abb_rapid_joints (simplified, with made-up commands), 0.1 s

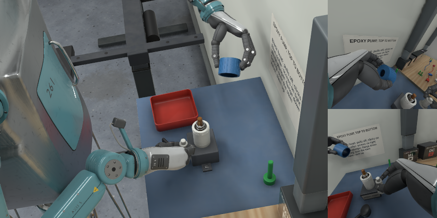R joints -11 22 -39 123 -21 -45 99, 355 -42 116, 34 72 -61, 90 -43 0, 5, tips 15 34 124, 16 63 125, 7 45 63. L joints 59 45 -73 79 127 -37 -3, 510 116 212, -28 -77 -57, -94 35 0, 45, tips 15 -16 124, 22 -76 125, 4 -76 125. Torso joints 525. Camera 337 -719 955, -1 70 -72, 98 -12 -13
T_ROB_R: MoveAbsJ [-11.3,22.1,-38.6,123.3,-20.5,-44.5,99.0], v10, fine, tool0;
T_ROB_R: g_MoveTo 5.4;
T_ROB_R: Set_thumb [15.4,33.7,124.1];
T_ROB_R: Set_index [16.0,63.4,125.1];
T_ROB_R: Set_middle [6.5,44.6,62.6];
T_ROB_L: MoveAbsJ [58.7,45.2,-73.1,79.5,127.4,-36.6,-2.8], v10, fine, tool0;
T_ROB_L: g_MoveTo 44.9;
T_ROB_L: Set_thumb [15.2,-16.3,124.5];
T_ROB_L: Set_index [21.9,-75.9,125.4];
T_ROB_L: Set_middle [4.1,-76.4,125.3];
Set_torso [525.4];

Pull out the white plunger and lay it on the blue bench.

T_ROB_R: MoveAbsJ [-13.3,22.8,-37.7,115.1,-23.4,-34.3,102.2], v400, fine, tool0;
T_ROB_R: g_MoveTo 0.0;
T_ROB_R: Set_thumb [16.3,44.3,121.1];
T_ROB_R: Set_index [17.4,52.7,122.0];
T_ROB_R: Set_middle [6.5,44.8,62.2];
T_ROB_L: MoveAbsJ [58.6,45.1,-73.1,79.4,127.4,-36.6,-2.9], v10, fine, tool0;
T_ROB_L: g_MoveTo 29.9;
T_ROB_L: Set_thumb [17.2,-38.3,120.4];
T_ROB_L: Set_index [20.3,-62.2,122.1];
T_ROB_L: Set_middle [4.3,-68.5,123.4];
